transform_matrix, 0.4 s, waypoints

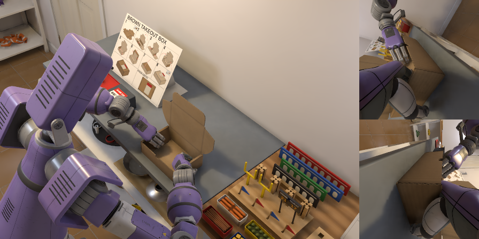R 524 -97 20, 75 3 -66, -4 100 1, 29, tips 15 25 124, 21 69 125, 4 69 125, -12 69 122. L 494 108 26, 52 4 -85, -4 100 2, 42, tips 15 -22 124, 21 -81 125, 4 -78 126, -13 -73 122. Base. Camera -172 -847 1272, 46 55 -69, 77 -63 1
right matrix: -0.655 -0.039 0.754 0.524 -0.019 0.999 0.034 -0.097 -0.755 0.008 -0.655 0.020; gripper: 0.029; thumb: 0.015 0.025 0.124; index: 0.021 0.069 0.125; middle: 0.004 0.069 0.125; ring: -0.012 0.069 0.122
left matrix: -0.851 -0.039 0.524 0.494 -0.021 0.999 0.040 0.108 -0.525 0.023 -0.851 0.026; gripper: 0.042; thumb: 0.015 -0.022 0.124; index: 0.021 -0.081 0.125; middle: 0.004 -0.078 0.126; ring: -0.013 -0.073 0.122
base: 0.000 0.000 0.000

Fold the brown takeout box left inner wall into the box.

right matrix: -0.643 -0.038 0.765 0.524 -0.027 0.999 0.027 -0.099 -0.766 -0.003 -0.643 0.008; gripper: 0.031; thumb: 0.015 0.026 0.125; index: 0.022 0.073 0.126; middle: 0.004 0.068 0.125
left matrix: -0.927 -0.067 0.370 0.501 -0.028 0.993 0.112 0.106 -0.375 0.093 -0.922 0.023; gripper: 0.036; thumb: 0.015 -0.026 0.124; index: 0.021 -0.079 0.125; middle: 0.004 -0.076 0.126
